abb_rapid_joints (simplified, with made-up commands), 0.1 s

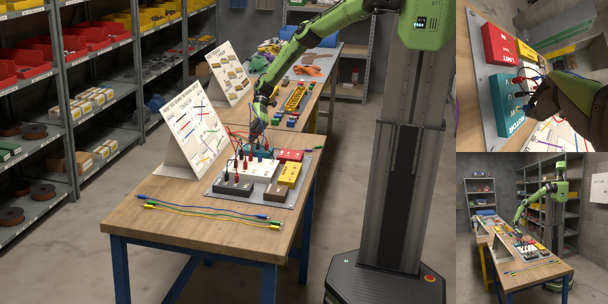R joints -44 51 47 49 3, 127 -597 883, 37 -38 -85, 78 63 5, 2, tips 15 34 125, 16 57 126, 7 45 63, -10 44 56. Torso joints 912. Base. Camera 2037 -8 1676, -86 -31 -40, -35 94 1
MoveAbsJ [-43.7,50.5,46.7,48.7,3.3], v10, fine, tool0;
g_MoveTo 1.6;
Set_thumb [14.9,34.4,125.0];
Set_index [16.1,57.3,125.7];
Set_middle [6.7,44.7,62.7];
Set_ring [-10.0,43.6,55.8];
Set_torso [912.2];
Set_base [0.0,0.0,0.0];

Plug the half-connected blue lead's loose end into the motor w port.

MoveAbsJ [-43.7,50.6,46.9,48.4,3.5], v20, fine, tool0;
g_MoveTo 0.0;
Set_thumb [15.7,47.4,120.6];
Set_index [18.0,46.1,121.4];
Set_ring [-9.9,43.6,55.9];
